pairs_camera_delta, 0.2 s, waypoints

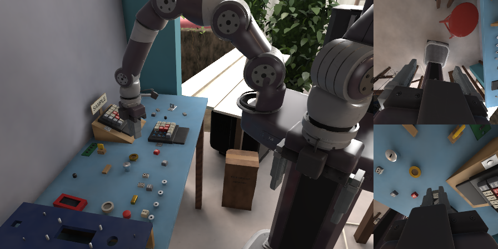R -188 32 936, 1 85 52, -69 -37 62, 17. L 202 121 435, 1 85 53, -72 -36 59, 94. Base. Camera 585, -1 -85 -53

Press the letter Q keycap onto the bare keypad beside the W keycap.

R: position x=+49 y=-19 z=+31 rotation rx=+0.1 ry=-18.0 rz=-11.5 grip=-5 | L: position x=+0 y=+0 z=+0 rotation rx=-0.1 ry=+0.0 rz=+0.0 | base forward=+0 left=+0 turn_left=+0.0
